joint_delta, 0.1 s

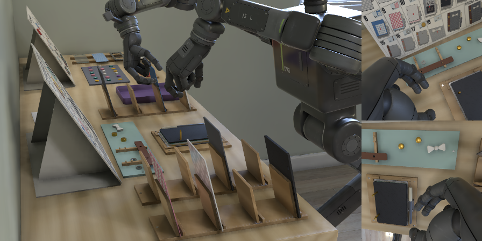R joints 123 39 -114 81 -43 83 -109, 481 -128 163, -65 61 -45, 46 -16 -87, 26, tips 15 26 125, 24 67 125, 6 67 125, -10 41 65, -22 40 58. L joints 122 49 -94 113 98 -74 75, 458 119 186, -29 -34 -89, -95 -1 31, 34, tips 15 -22 124, 24 -71 125, 6 -71 125, -10 -40 66, -21 -39 60. Torso joints 191. Base. Camera 825 1295 531, -27 -90 -33, -96 29 0

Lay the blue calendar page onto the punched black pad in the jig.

R590626495625422431462501t500500500i500500500m500500500r500499501l501500501 L500499500499500500500501t500501500i500500500m500500500r500500500l500500500 B500500500
